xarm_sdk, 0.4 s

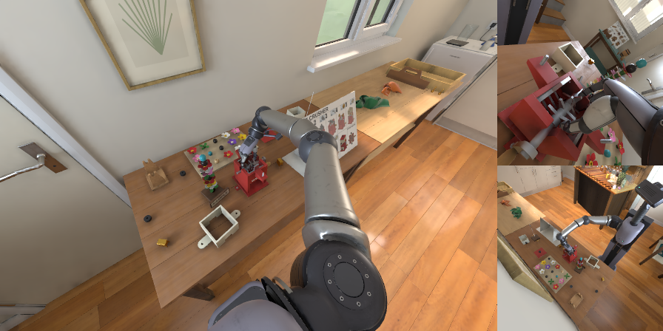R 509 -322 134, -5 2 -100, -16 99 2, 39, tips 13 4 105, 13 74 105, 5 37 56, -8 34 50. Base. Head -35 50. Camera 114 -46 685, 53 -37 -77, -57 -82 0
arm.set_servo_cartesian([508.6, -322.3, 133.9, 178.7, -2.4, -171.0])
arm.set_gripper_position(406)
arm.move_thumb(13.0, 4.2, 104.8)
arm.move_index(13.0, 73.6, 105.4)
arm.move_middle(5.2, 37.1, 56.3)
arm.move_ring(-8.2, 34.4, 49.8)
base.move(0.0, 0.0, 0.0)
head.move(-35.0, 49.9)

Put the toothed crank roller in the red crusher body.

arm.set_servo_cartesian([509.0, -323.1, 170.4, 178.6, -2.5, -171.0])
arm.set_gripper_position(425)
arm.move_thumb(12.1, 2.2, 103.8)
arm.move_index(12.9, 74.7, 105.3)
arm.move_middle(5.2, 36.8, 61.7)
arm.move_ring(-8.2, 33.8, 55.3)
